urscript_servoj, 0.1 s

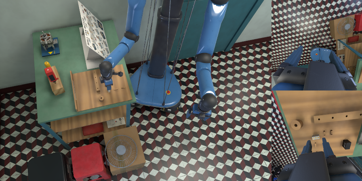R joints 20 3 101 -1 -104 42, 433 -344 73, 0 -1 -100, -88 -47 1, 39. L joints 2 28 81 0 -109 -2, 595 232 157, 0 0 -100, 0 -100 0, 94. Torso joints 769. Base. Camera 1103 -108 1356, -46 -3 -89, -15 99 4
servoj([0.3433, 0.0601, 1.7615, -0.0122, -1.8200, 0.7397]) # right
rq_move(150) # right
servoj([0.0302, 0.4883, 1.4213, -0.0007, -1.9099, -0.0304]) # left
rq_move(0) # left
set_torso([0.769])
set_base([0.000, 0.000, 0.0000])

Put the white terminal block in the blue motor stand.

servoj([0.3302, 0.0620, 1.7498, -0.0035, -1.8127, 0.7560]) # right
set_base([0.000, 0.000, -0.0002])
